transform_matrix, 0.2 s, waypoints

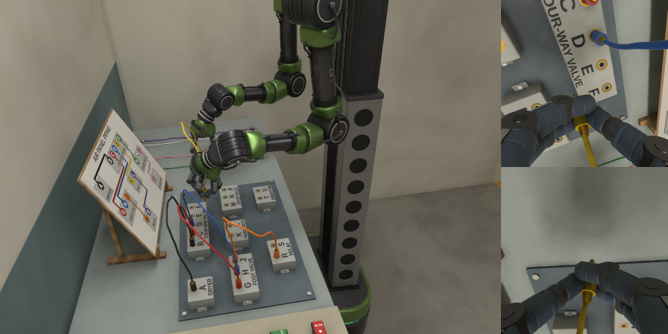R 416 20 101, 3 22 -97, -100 -6 -5, 0, tips 0 -9 144, 12 0 143, -12 15 147. L 414 272 138, 18 -28 -94, 92 -29 26, 0, tips 0 9 145, 12 1 143, -12 -14 147. Base. Camera 309 1221 822, -4 -84 -54, -99 8 -6
right matrix: 0.074 -0.997 0.034 0.416 -0.973 -0.064 0.221 0.020 -0.218 -0.050 -0.975 0.101; gripper: 0.000; thumb: 0.000 -0.009 0.144; index: 0.012 0.000 0.143; middle: -0.012 0.015 0.147
left matrix: 0.343 0.922 0.177 0.414 0.917 -0.288 -0.277 0.272 -0.204 0.258 -0.944 0.138; gripper: 0.000; thumb: 0.000 0.009 0.145; index: 0.012 0.001 0.143; middle: -0.012 -0.014 0.147
base: 0.000 0.000 0.000

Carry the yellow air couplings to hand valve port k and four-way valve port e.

right matrix: 0.243 -0.968 0.055 0.446 -0.896 -0.203 0.394 0.138 -0.371 -0.145 -0.917 0.111; thumb: 0.000 0.010 0.134; index: 0.012 -0.009 0.138; middle: -0.012 -0.009 0.136
left matrix: 0.119 0.975 0.188 0.368 0.915 -0.034 -0.402 0.326 -0.386 0.219 -0.896 0.128; thumb: 0.000 0.002 0.142; middle: -0.012 0.001 0.140
base: 0.000 0.000 0.001
